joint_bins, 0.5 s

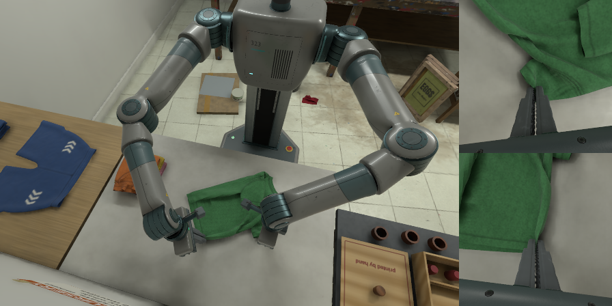R joints 82 19 -89 59 -80 81 -83, 738 -98 25, -11 25 -96, 86 50 3, 3. L joints 95 23 -109 85 -84 74 -35, 668 116 29, -1 2 -100, -99 10 1, 4. Torso joints 647. Base. Camera 882 56 875, -50 -15 -85, -25 97 -2

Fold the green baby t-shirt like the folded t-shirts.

127 146 134 159 125 112 136 11 143 122 122 150 120 136 188 12 128 128 128 128
